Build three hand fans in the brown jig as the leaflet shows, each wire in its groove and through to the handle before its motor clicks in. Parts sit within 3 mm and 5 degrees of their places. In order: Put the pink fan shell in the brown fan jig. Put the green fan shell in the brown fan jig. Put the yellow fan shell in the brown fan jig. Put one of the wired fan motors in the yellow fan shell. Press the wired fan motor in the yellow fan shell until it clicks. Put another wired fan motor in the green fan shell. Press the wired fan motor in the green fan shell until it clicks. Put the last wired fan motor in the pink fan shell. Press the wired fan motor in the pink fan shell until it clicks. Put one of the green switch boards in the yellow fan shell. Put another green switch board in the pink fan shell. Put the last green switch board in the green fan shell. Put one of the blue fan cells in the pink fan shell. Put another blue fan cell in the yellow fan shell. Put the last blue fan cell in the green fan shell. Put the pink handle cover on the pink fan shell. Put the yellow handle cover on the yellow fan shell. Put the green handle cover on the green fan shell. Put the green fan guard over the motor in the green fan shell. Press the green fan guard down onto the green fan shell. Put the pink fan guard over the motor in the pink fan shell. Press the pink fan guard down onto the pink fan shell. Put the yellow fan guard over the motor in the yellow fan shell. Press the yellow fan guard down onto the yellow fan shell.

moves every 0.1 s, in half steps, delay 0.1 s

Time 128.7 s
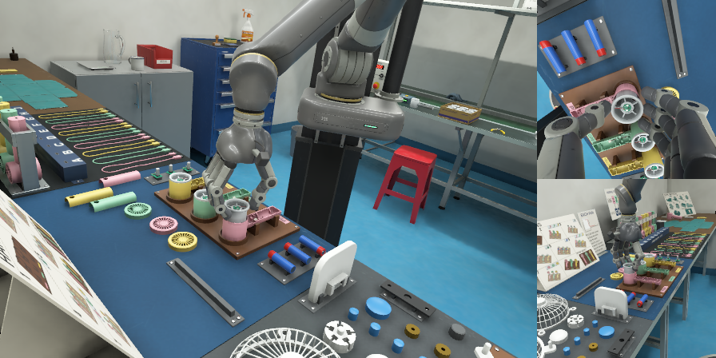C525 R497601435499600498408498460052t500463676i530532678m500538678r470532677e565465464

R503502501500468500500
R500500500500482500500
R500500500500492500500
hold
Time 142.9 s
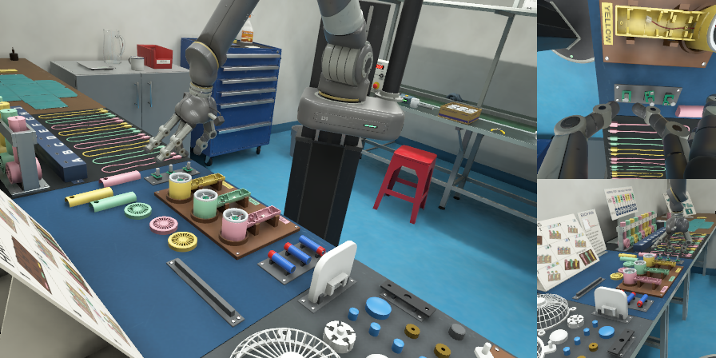C525 R457606516488599512429500429022t500476675i530625657m500521678r470622659e519458486

hold
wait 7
R495508504492500493500
R491516509485500487500
R487528510484500485500
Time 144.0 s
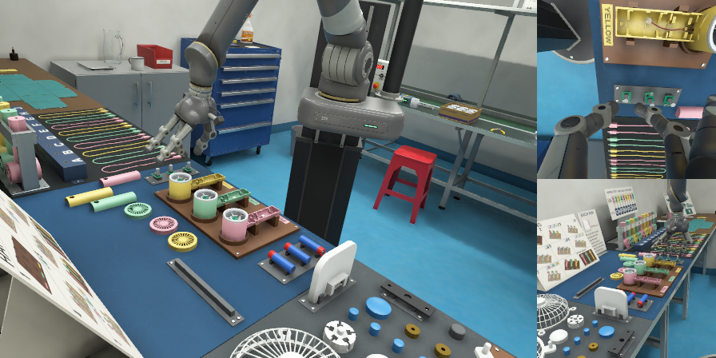C525 R457607516490599510429500429024t500475676i530625657m500522678r470623659e516458488

R491536509485500487500
R495534504491500491500
R497526503497500497500
R500516500
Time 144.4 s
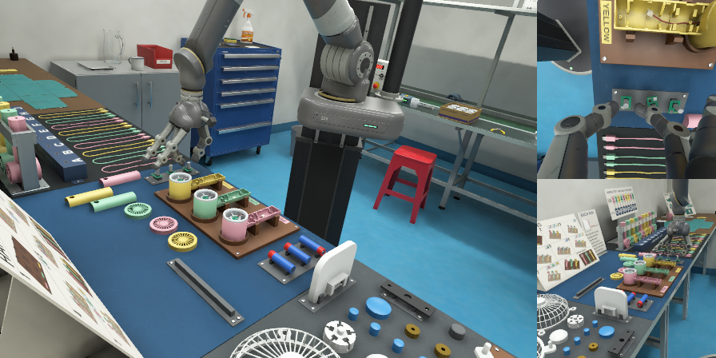C525 R455613518499600501430500429024t500475676i530625657m500522678r470623659e504463495

hold
hold
Rt500504500m500496500r500502498
Rt500505500m500495500
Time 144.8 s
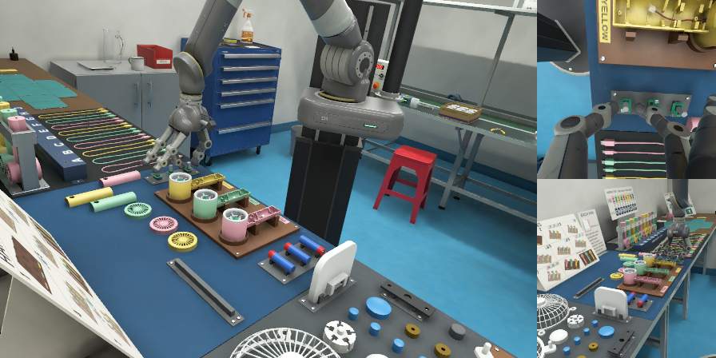C525 R454616518500600500430500429024t500475676i530625657m500522678r470623659e503464495

Rm500495500
Rt500505500m500495500
Rt500505500m500495500
Rt500505500m500495500
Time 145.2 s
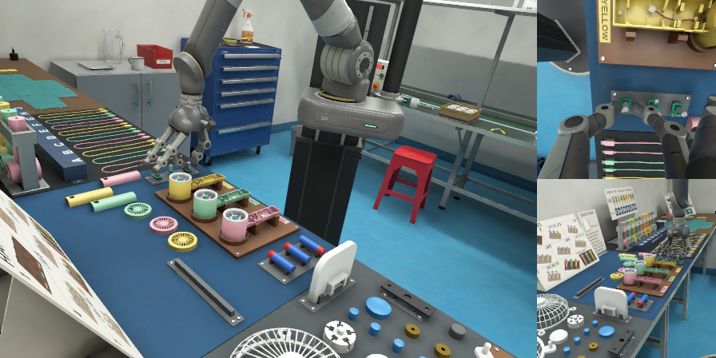C525 R454616518500600500430500429013t500481676i530625657m500517678r470622660e503464495

Rt500505500m500495500
Rt500502500m500498500
Rt500504498i500498501m500492496r500502498
Rt500509496i500495505m500484492r500498501
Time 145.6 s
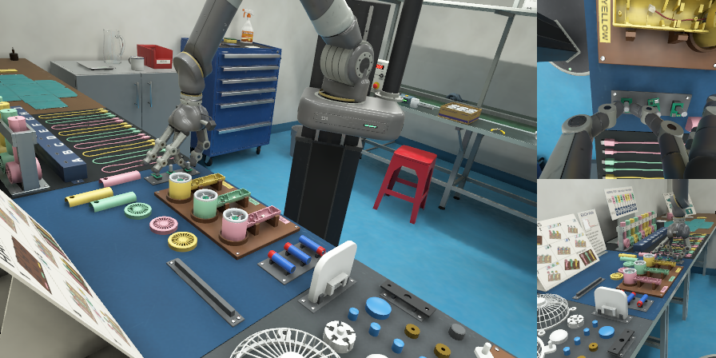C525 R454616518500600500430500429007t500484676i530625657m500514679r470622660e503464495

R502496499t500513494i500493506m500478489r500494505e504502494
R502480499500502500500t500513494i500492506r500492506
R501464497500504500500t500513494i500492506r500494504
R501454493500514500500i500492506r500495503
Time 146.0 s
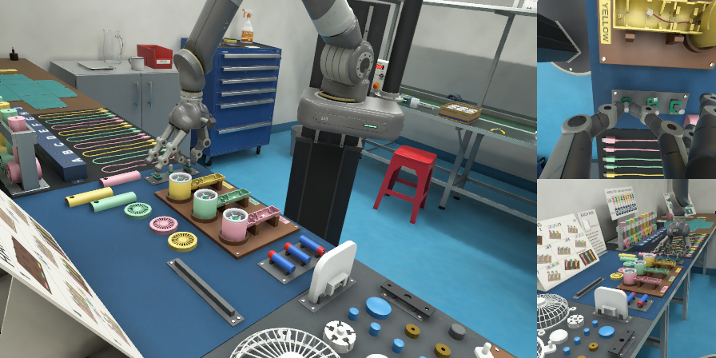C525 R455613518500600500429500430004t500485675i530617664m500512677r470612667e505463494

R500456487500524500500i500492505r500499501
R500468480500530500500i500492505r500502499
R500482480499534498500i500492505r500503498
R500488480499534498500i500492505
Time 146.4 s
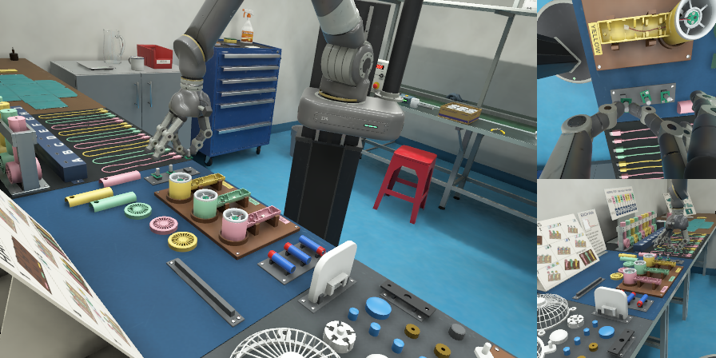C525 R455605515499600500417499445004t500485675i530607670m500512677r470607671e512459492

R500492480502534499500i500492505
R500496480502534499500i500493504r500499500
R500498480500534500500
R501498482500534500500r500497502e513512472
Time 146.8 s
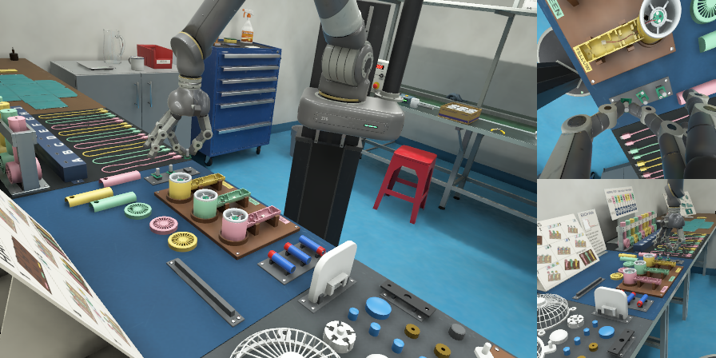C525 R455603510500600500405500469004t500485675i530599675m500512677r470607671e516460486

R502500481500532500500r500495503e514514469
R502500479500532500500e512514473
R500500480500534500500i500499500r500498501e512514474
R500500480500534500500r500499500e512514474
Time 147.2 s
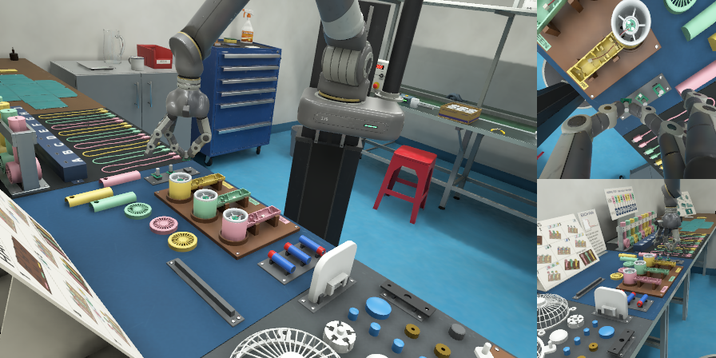C525 R455603506500600500400500495004t500485675i530598675m500512677r470602673e518463480

R500500480500532500500e512514474
R502500479498532501500i500498501r500498501e512514474
R501500482498534501500r500496502e512514474
R501500482500534500500e513516476
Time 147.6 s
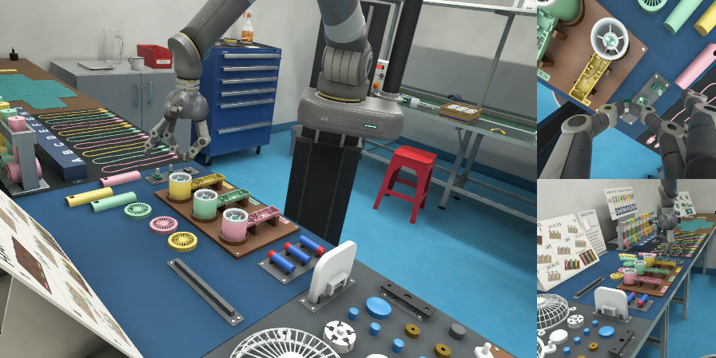C525 R455603502500600500402500521004t500485675i530596676m500512677r470601674e521466474

R500500480500534500500
R500500480500534500500
R500500480500532500500r500498501
R502500479500532500500
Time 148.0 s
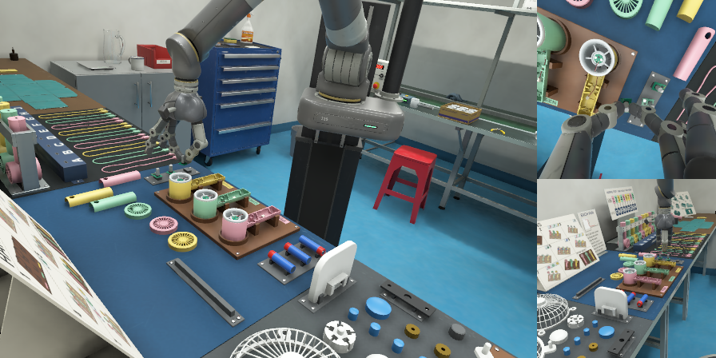C525 R455603497500600500411500546004t500485675i530595677m500512677r470598675e524470468

R501500482500534500500
R501500482500532500500
R501500482500528500500
R499500489500518500500
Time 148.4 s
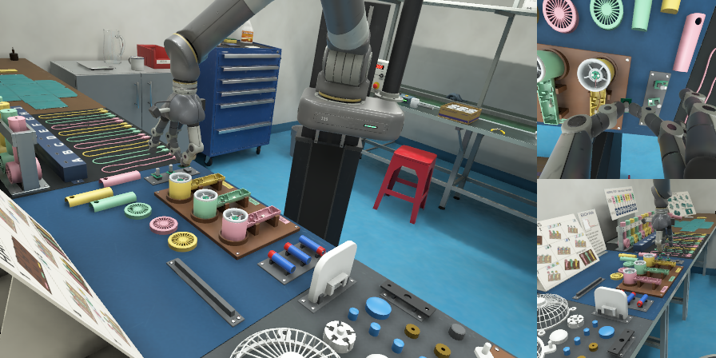C525 R455603493500600500426500567004t500485675i530595677m500512677r470597676e527474463

hold
hold
hold
R502500499
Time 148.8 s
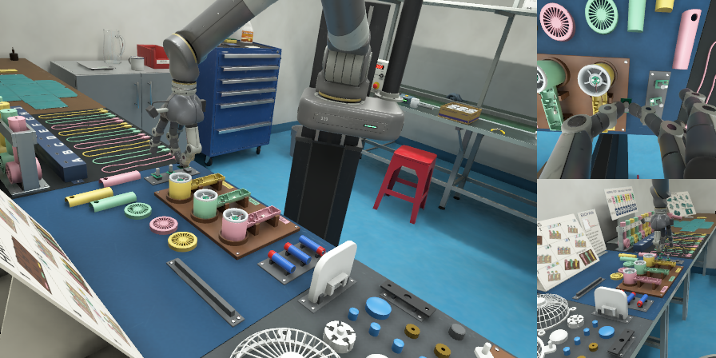C525 R455603492500600500430500571004t500485675i530595677m500512677r470597676e528475462

hold
hold
R516502488501500511500
R534504473501498522500
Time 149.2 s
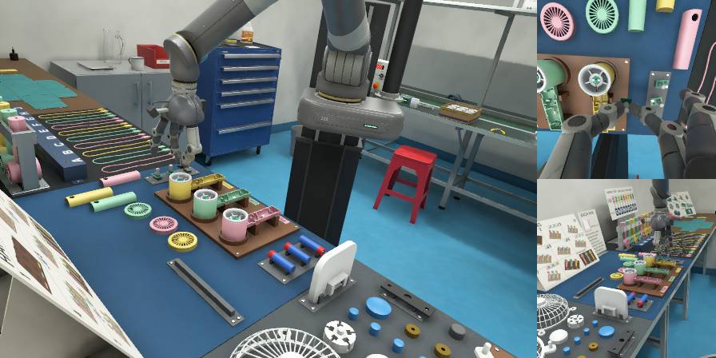C525 R455603492499600500430499571004t500485675i530595677m500512677r470597676e528475462

R546502466503498530500
R548504465504498531500e607494479
R536514472505498524500e583506479
R523522483503500516500e544512486
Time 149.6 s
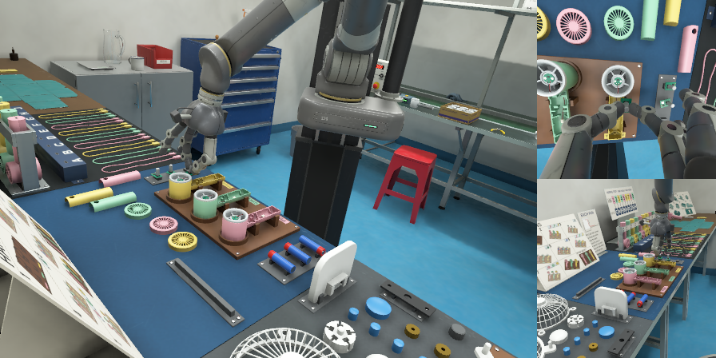C525 R464604484478598502430483570004t500485675i530595677m500512677r470596676e548472458

R510522493
R504516498
R504508500
R506502499
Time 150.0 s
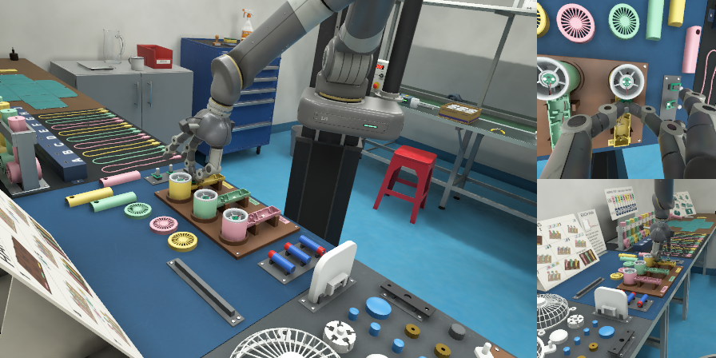C525 R466608483473596503431479570004t500485675i530595677m500512677r470596676e553475456

R504502498499500494500
R497504499500500487500
R491504500500500476500
R489504501499500470500
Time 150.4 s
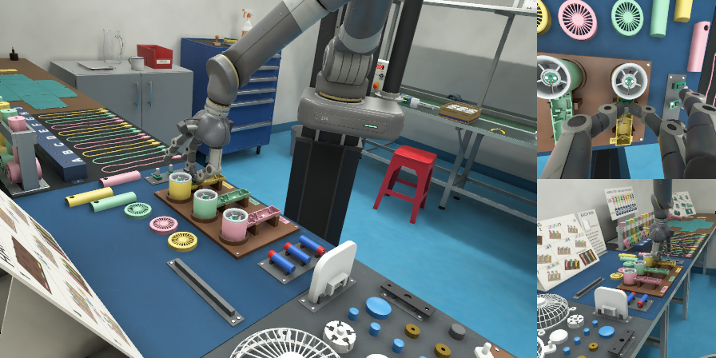C525 R467609483480598503430484569004t500485675i530595677m500512677r470596676e551475456

R488506503501500473500
R490506502501500482500
R496504500500500491500
R500502500
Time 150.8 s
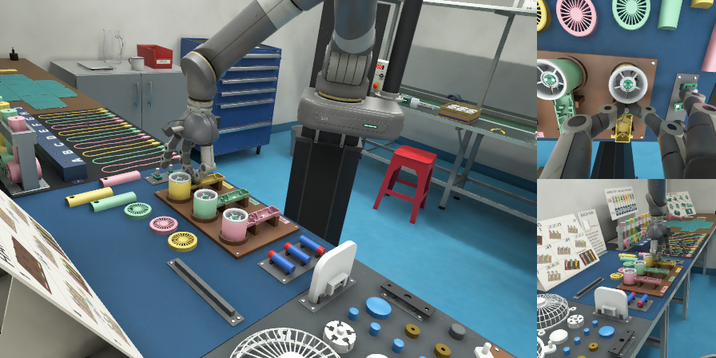C525 R465610483497600503428496570004t500485675i530595677m500512677r470596676e539477456

hold
hold
Rt500506498m500489496
Rt500501500m500499500
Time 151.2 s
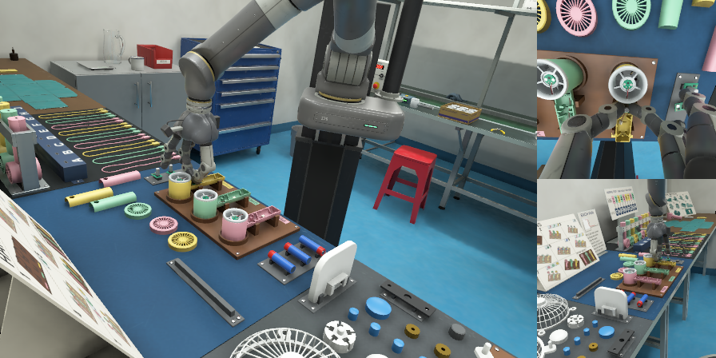C525 R465610483498600503428496570004t500485675i530595677m500513677r470596676e538478456

Rt500498500m500501500
Rt500497500m500503500
Rt500496500m500503500
Rt500492500i500509496m500508500r500508496
Rt500492500i500517491m500509500r500516491
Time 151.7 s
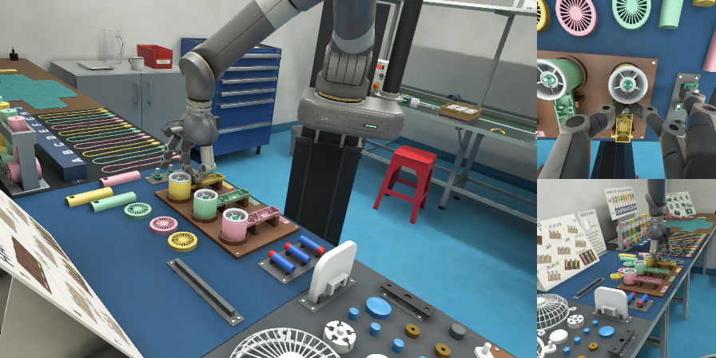C525 R465610483498600503428496570010t500482675i530595677m500516678r470597676e538478456

Ri500521487m500510500r500521487
Ri500517488m500504500r500518487
Rt500499501i500514489m500500501r500513490
Ri500510492r500505496
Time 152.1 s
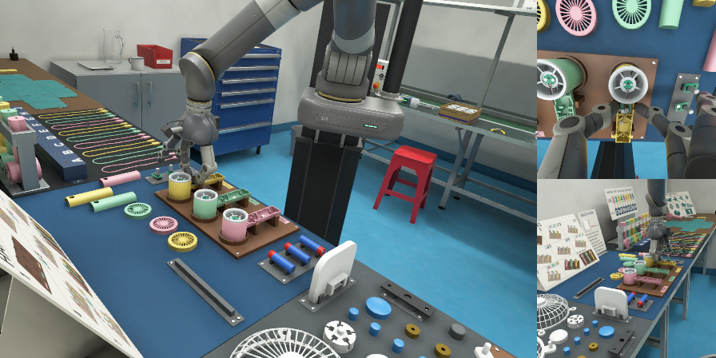C525 R465610483498600503428496570026t500475675i530616664m500525678r470618663e538478456

Rm500498500r500508493
R498492501499498498500r500504496
R498478501499494498500i500501499r500503497
R494476507500484500500
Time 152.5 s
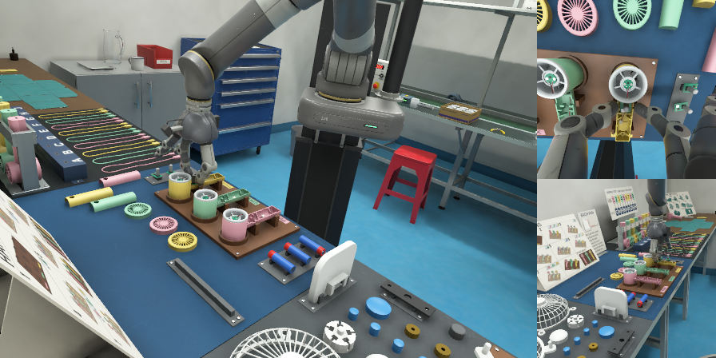C525 R465609483498600503428496569025t500475676i530624657m500523678r470624658e538477456

R492486512500474500500
R487496515499468498500
R485500516501464497500i500502498
R487500515502464499500
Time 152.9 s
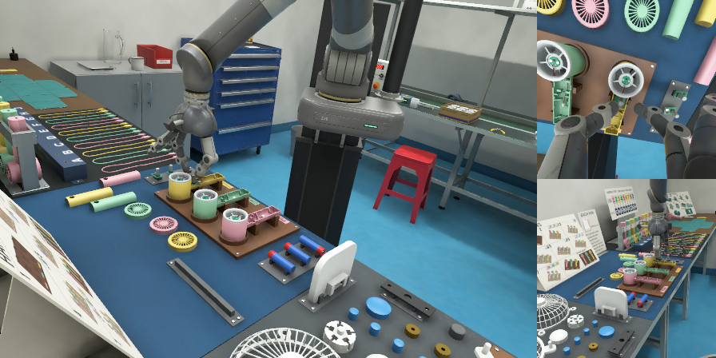C525 R463606486498600502415497552024t500475676i530623659m500523678r470624657e536473461

R490498516500466500500
R488500517499466498500
R486500517499466498500
R486500517500466500500
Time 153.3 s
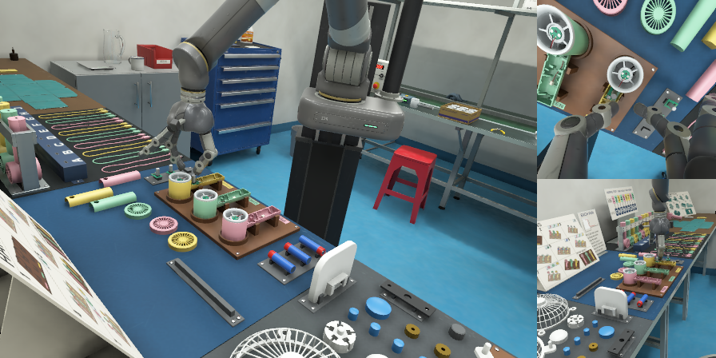C525 R460606489499600502404498526024t500475676i530623659m500523678r470624657e530469466

R489500514500464500500
R487498515502466499500
R485498516502466499500e481496516
R487500515499466498500e480494518
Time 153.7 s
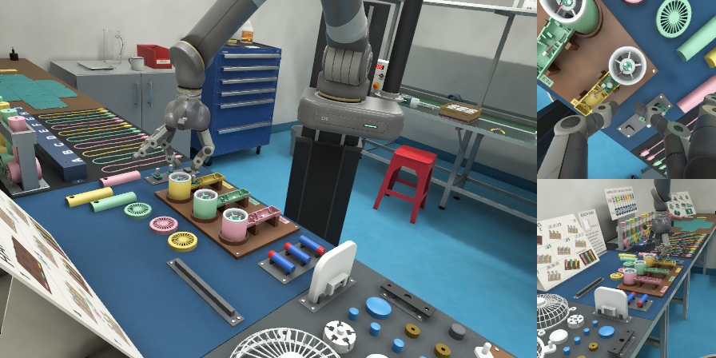C525 R457606493498600502400498499024t500475676i530623659m500523678r470624657e525467471

R490500516499466498500
R489500518500466500500
R488500517500466500500
R487500515499466498500
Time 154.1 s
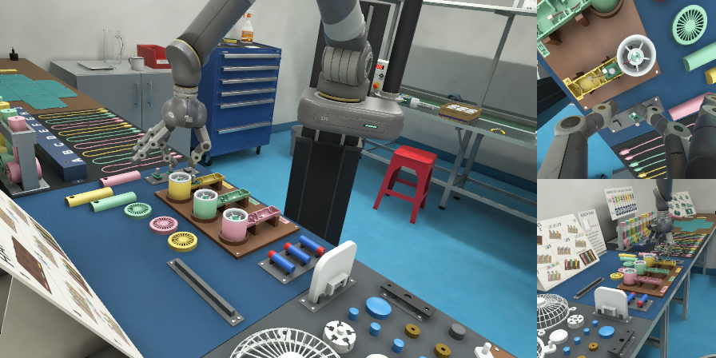C525 R454606496499600501404499472024t500475676i530623659m500523678r470624657e520465476

R487500515499464498500
R485498516500466500500
R488498517500466500500
R490500516500466500500
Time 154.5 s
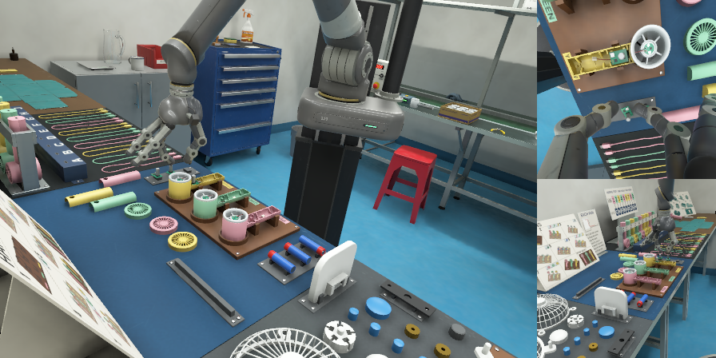C525 R451606500499600501415500447024t500475676i530623659m500523678r470624657e516463482

R488500517500466500500
R485500516500466500500
R487500515500466500500
R488500517499464498500
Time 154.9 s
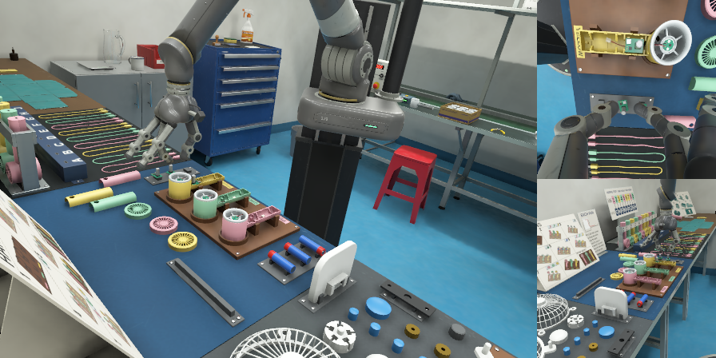C525 R448606503499600501433500426024t500475676i530623659m500523678r470624657e512462487

R487500515499466498500e484500518
R487500515500466500500e488500517
R488500517500466500500e486498522
R488498517500466500500e486496522
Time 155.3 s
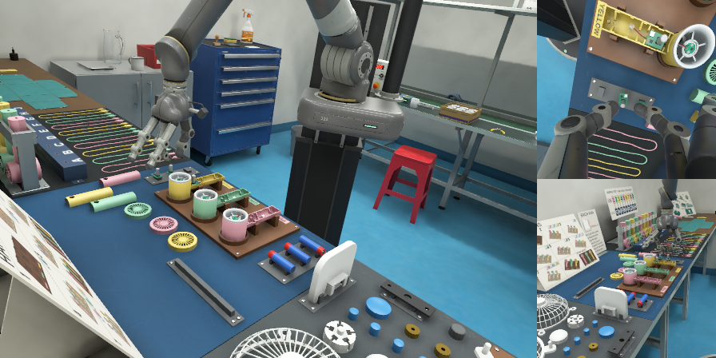C525 R446606507500600501456500410024t500475676i530623659m500523678r470624657e508462492

R487498515498466501500e486496522
R492500510498476501500e490498516
R496500506500490500500e494500507
Re499500503
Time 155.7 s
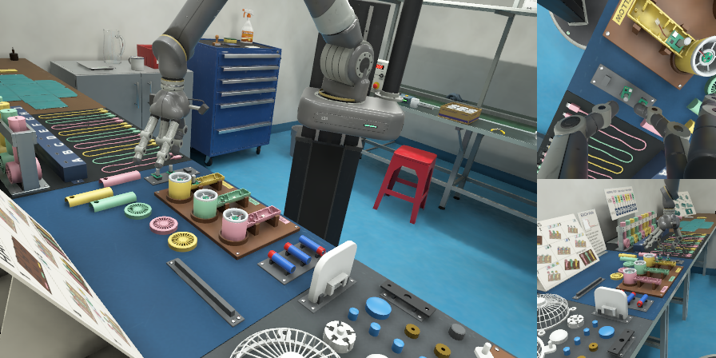C525 R443606510500600500475500403024t500475676i530623659m500523678r470624657e505461496

hold
hold
hold
R502512499500510500500
R501526497500520500500
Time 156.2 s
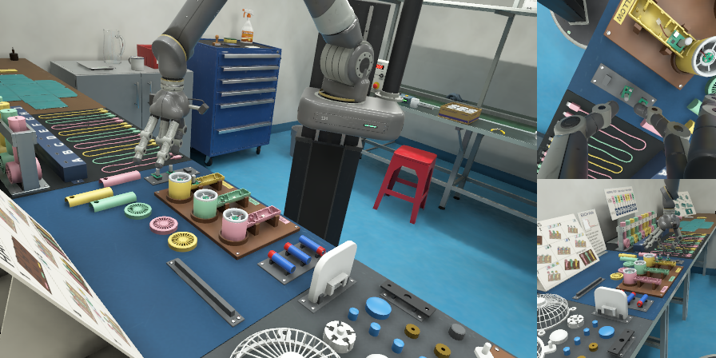C525 R443606510500600500475500403024t500475676i530623659m500523678r470624657e505461497

R499534498500518500500
R500536500500512500500
R500532500
R500524500
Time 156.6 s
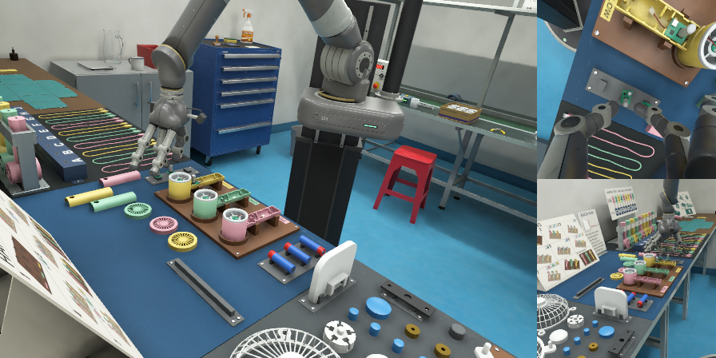C525 R443612509500600500464500407024t500475676i530623659m500523678r470624657e501465494

hold
R502502499
hold
hold
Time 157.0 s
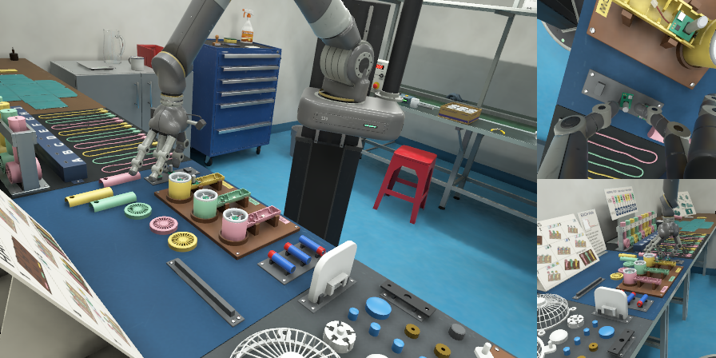C525 R443616510500600500463500407024t500475676i530623659m500523678r470624657e500467494

Rt500505500i500502498m500496500
Rm500495500
Rt500506500
Rt500506500m500495500
Rt500505500m500495500
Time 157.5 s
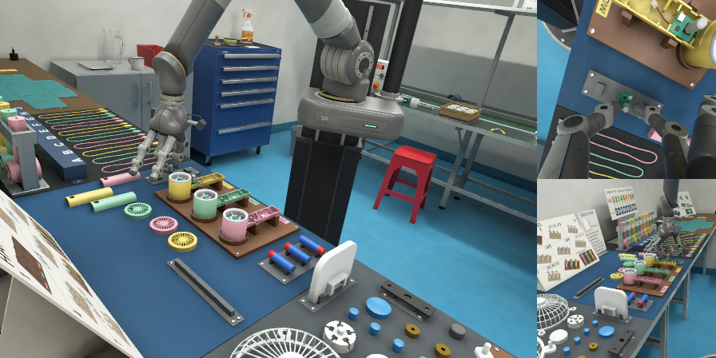C525 R443616509500600500463500407016t500479676i530622659m500519678r470624657e500467494

Rt500505500m500495500
Rt500505500m500495500
Rt500501500m500499500
Rt500505497i500501499m500492496r500498502
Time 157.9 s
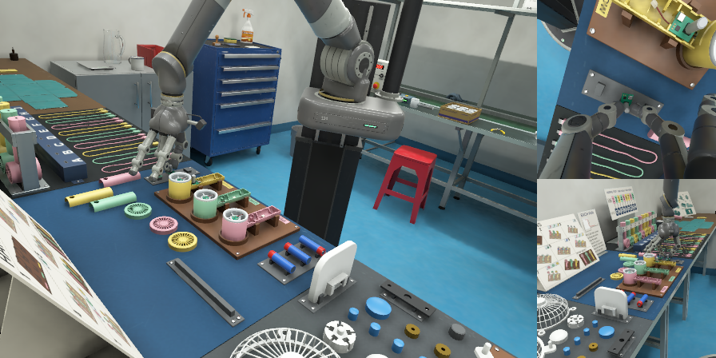C525 R443616509500600500463500407007t500484676i530622660m500515678r470624657e500467494

Rt500510495i500498502m500483492r500493506
R500498500t500514493i500494505m500478489
R500480500i500492507m500480491r500492506
R502460499i500491507m500480491r500492506
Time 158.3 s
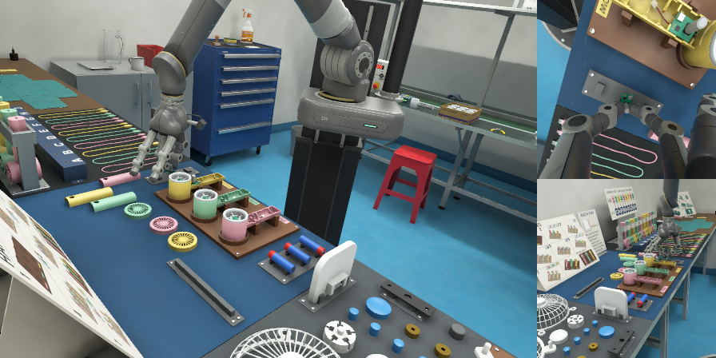C525 R443616509500600500463500407004t500485675i530619662m500513677r470620661e500467494

R509444491500494500500i500493505r500492506
R518436481500486500500i500495504r500492505
R531446466502478499500r500492505
R542464456502470499500r500492505
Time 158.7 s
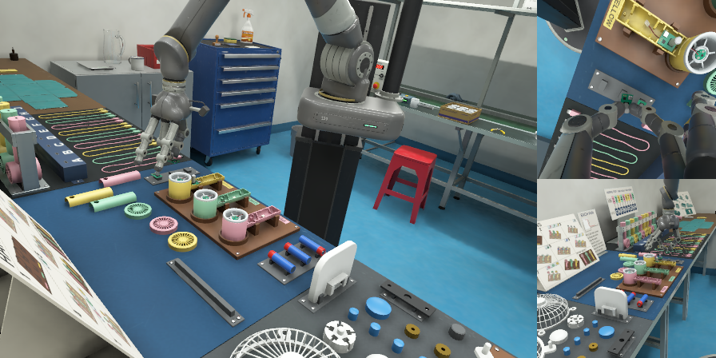C525 R445604507500600499468499405004t500486675i530610669m500513677r470611668e508459496

R547482449501466497500r500492505
R546494448499464498500r500492505e536486492
R545500450500466500500e531488490
R547500449500466500500
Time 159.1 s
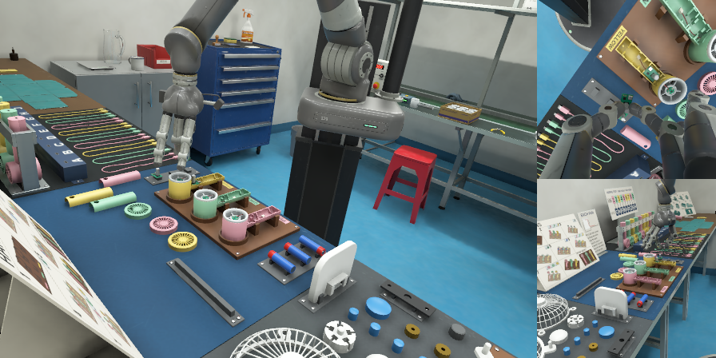C525 R455599497500600500493500400004t500486675i530606671m500513677r470601674e518454495

R546500448500466500500
R547500449499466498500
R546498448499466498500
R547500449500466500500
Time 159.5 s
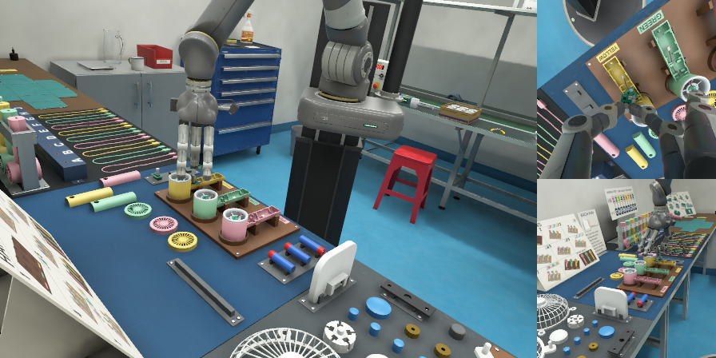C525 R465599485500600500519500402004t500486675i530606671m500513677r470598675e524451494

R547500449500466500500
R546500448500466500500
R547500449500464500500
R547500449499464498500
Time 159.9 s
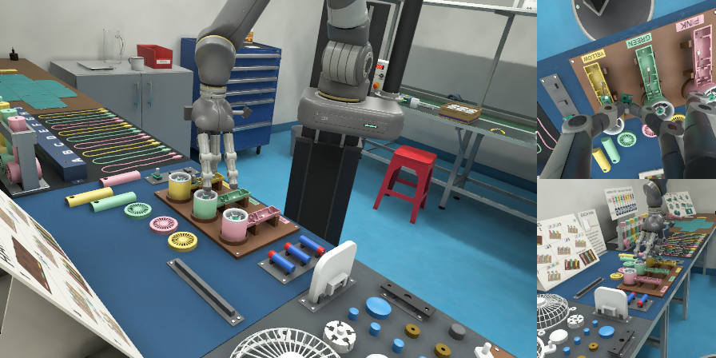C525 R474599475500600500542500409004t500486675i530606671m500513677r470598675e529449493

R545500450499466498500
R544500449500466500500
R547502449500466500500
R546508452499470498500
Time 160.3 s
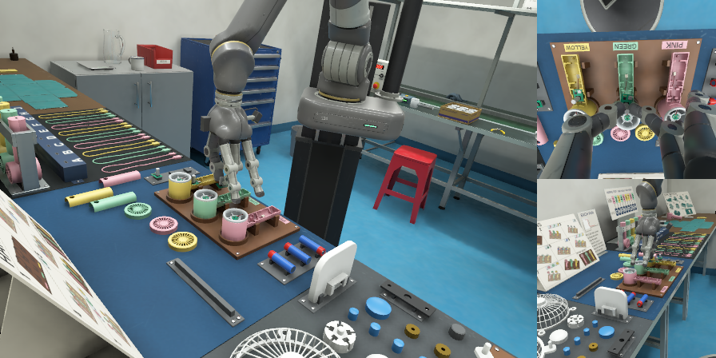C525 R486599462500600500568500426004t500486675i530606671m500513677r470598675e534449491

R533516463499478498500
R519520478498488501500
R508514490
hold
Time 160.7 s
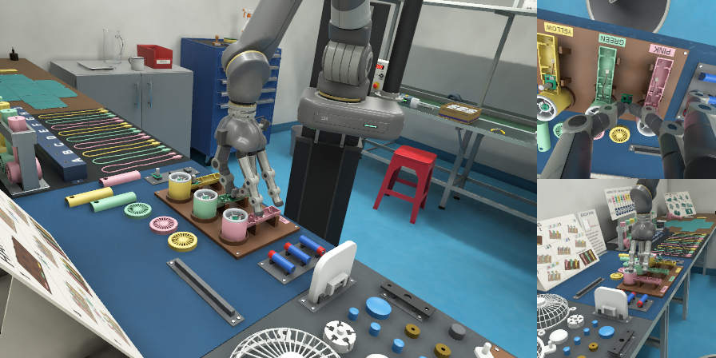C525 R493603454500600500579500439004t500486675i530606671m500513677r470598675e535450488

hold
hold
hold
R515502489490500498500
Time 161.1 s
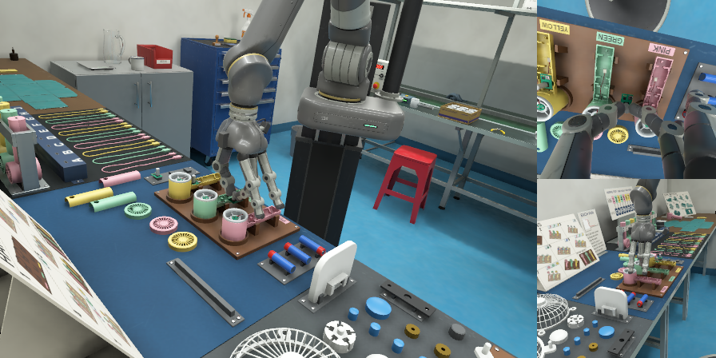C525 R494603453500600500579500439004t500486675i530606671m500513677r470598675e535450487

R529502478479502497500
R534502473472502497500e481488535
R537502470470502496500e473492537
R528510476475502498500e457500535
